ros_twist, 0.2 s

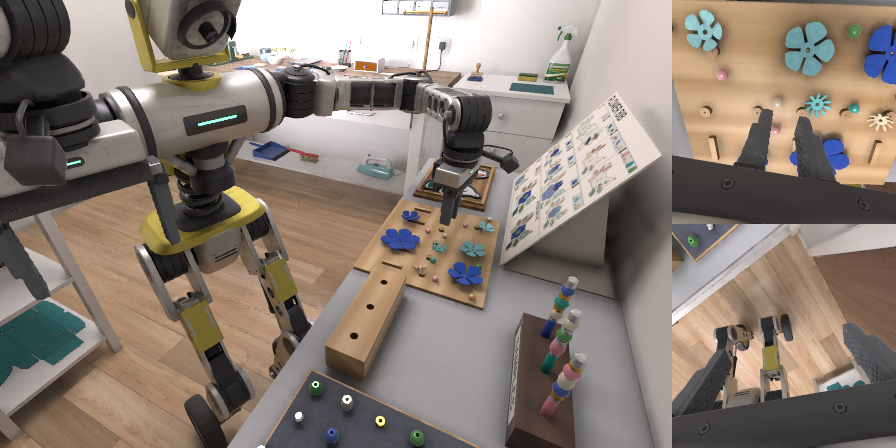R 352 -247 238, 0 0 -100, 0 -100 0, 110. L 421 319 71, 0 1 -100, 15 -99 -1, 24. Base. Camera 705 -268 457, -61 57 -56, 68 73 0

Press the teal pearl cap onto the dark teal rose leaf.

right_twist: {linear: {x: 0.000, y: 0.000, z: 0.000}, angular: {x: 0.00, y: 0.00, z: 0.00}}
right_gripper: {position: 0.110}
left_twist: {linear: {x: 0.078, y: -0.199, z: -0.003}, angular: {x: -0.02, y: 0.03, z: -0.54}}
left_gripper: {position: 0.024}
cmd_vel: {linear: {x: 0.000, y: 0.000}, angular: {z: 0.00}}
